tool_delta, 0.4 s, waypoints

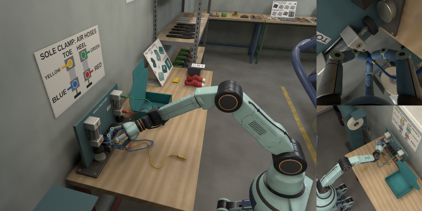R -223 677 703, -86 32 -40, 50 34 -80, 12, tips 0 -13 132, 14 5 132, -13 7 132. Base. Camera 810, 0 55 83, 100 -1 0

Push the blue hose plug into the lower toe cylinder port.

R501489508500500500488t500500500i489498493m511498493 B500500500
